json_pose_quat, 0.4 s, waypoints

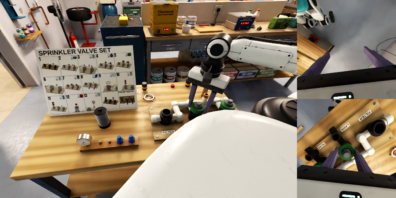R 220 -507 83, 0 0 -100, 100 5 0, 57. L 345 440 338, 0 0 -100, 0 100 0, 128. Base. Head -50 42. Camera 124 -64 491, 48 -57 -67, -77 -64 0
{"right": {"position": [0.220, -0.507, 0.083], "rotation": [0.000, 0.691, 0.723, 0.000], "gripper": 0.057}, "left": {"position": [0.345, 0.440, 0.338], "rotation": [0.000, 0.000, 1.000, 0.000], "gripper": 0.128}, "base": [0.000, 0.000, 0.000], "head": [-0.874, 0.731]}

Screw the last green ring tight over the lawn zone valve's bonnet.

{"right": {"rotation": [0.000, 0.899, 0.438, 0.000], "gripper": 0.047}, "left": {"position": [0.346, 0.440, 0.338]}, "head": [-0.872, 0.732]}
